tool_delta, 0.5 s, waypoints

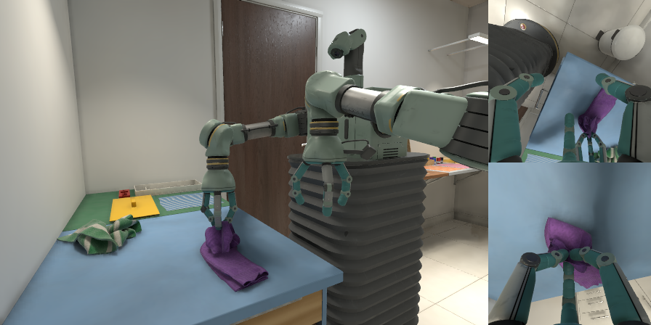R -71 238 640, 1 99 -12, 88 -7 -46, 3, tips 0 -10 144, 9 4 143, -9 3 143. L 173 153 540, 0 100 0, -15 0 -99, 90, tips 0 53 146, 46 -26 146, -46 -27 146. Base. Camera 1104, 0 11 99, 100 2 0

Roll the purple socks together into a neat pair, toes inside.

R478507511495491495535t500480503i519513504m481513504 L500500500500500500501i501499500m500500500 B500500500
